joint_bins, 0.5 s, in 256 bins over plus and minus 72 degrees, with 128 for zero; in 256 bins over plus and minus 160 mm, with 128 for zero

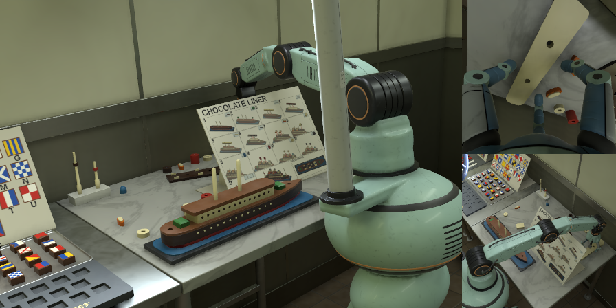R joints 15 71 35 2 69 -104, 670 -178 862, 0 0 -100, 2 100 0, 81, tips 0 -49 147, 42 24 146, -42 24 146. Torso joints 304. Base. Camera -776 1048 1430, 75 -59 -30, -63 -77 -6

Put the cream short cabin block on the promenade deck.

128 131 127 128 126 128 129 128 129 128 128 128 128 129 128 128 128 128 128 128
